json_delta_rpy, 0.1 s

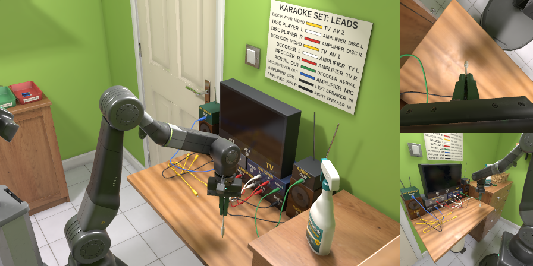R 446 -233 924, -7 -5 -100, -55 83 0, 3. Base. Camera -393 -850 1822, 66 57 -49, 65 -76 -1

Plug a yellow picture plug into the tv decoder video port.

{"arm": {"position": {"x": -0.6, "y": 0.8, "z": 1.1}, "grip": 0.00}}
